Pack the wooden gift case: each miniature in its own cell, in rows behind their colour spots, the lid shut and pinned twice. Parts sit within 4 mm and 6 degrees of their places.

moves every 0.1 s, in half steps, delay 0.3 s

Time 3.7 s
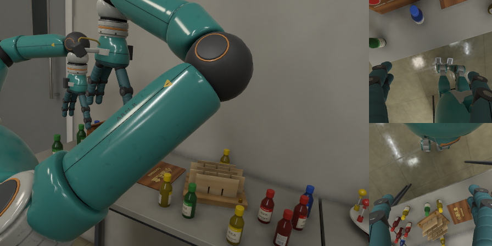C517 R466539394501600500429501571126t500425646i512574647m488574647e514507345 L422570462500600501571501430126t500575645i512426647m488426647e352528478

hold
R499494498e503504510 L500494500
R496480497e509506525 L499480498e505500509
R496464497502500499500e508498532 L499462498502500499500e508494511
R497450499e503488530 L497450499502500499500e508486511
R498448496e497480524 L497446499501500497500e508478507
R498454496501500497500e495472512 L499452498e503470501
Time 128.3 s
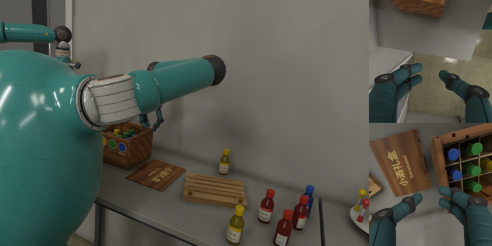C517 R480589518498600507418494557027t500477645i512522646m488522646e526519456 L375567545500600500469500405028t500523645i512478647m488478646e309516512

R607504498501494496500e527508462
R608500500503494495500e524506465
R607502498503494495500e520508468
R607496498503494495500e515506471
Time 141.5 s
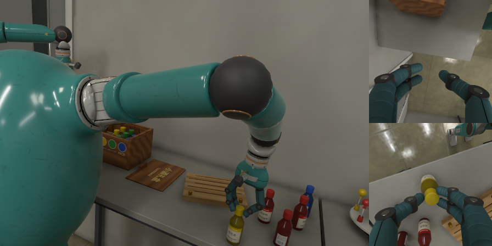C517 R553606413492599507424490564016t500483646i512516647m488516647e525514352 L375567545500600500469500405028t500523645i512478647m488478646e309516512

Rt500509496i500493497m500493497
Rt500515493i500490495m500489495
R500498500t500512495i500492496m500491496
R500480500t500512496i500492497
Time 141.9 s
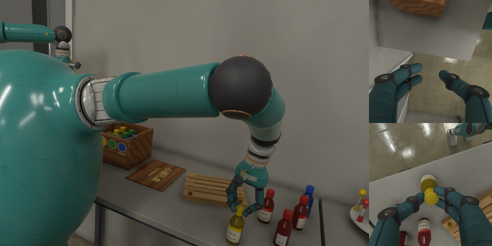C517 R553606413492599507424490564014t500483646i512513648m488514647e525514352 L375567545500600500469500405028t500523645i512478647m488478646e309516512

R497458503
R487432514e485504481
R472416526m500491497e488506485
R452422544t500513494i500490496m500490496
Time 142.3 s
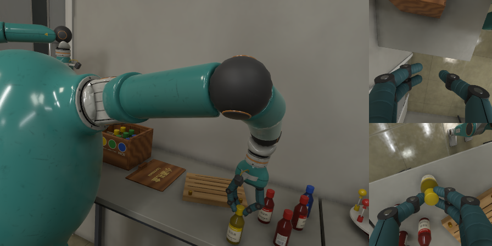C517 R553603413492599507424490564011t500485645i512513647m488513646e523513350 L375567545500600500469500405028t500523645i512478647m488478646e309516512

R437440560t500514494i500488496m500488496
R426460572t500516493i500487495m500487495
R421474575
R419480576
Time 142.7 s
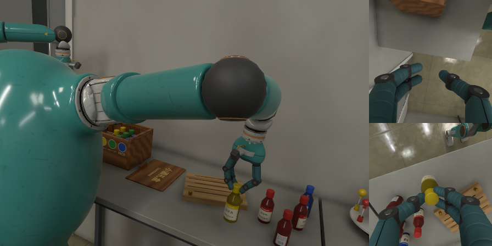C517 R548589418493600507423490564011t500485645i512513647m488514646e522514348 L375567545500600500469500405028t500523645i512478647m488478646e309516512

R419482576
R419482576
R417480578
R417480578
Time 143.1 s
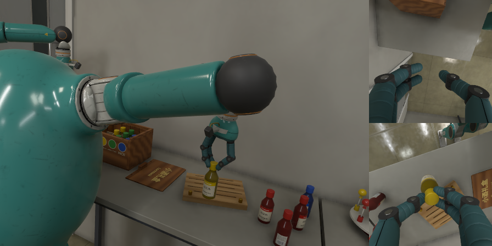C517 R531583433493600506423491563010t500485645i512513647m488513647e529513357 L375567545500600500469500405028t500523645i512478647m488478646e309516512

R417480576
R419480576
R418480574e519486619
R418480574e506482625
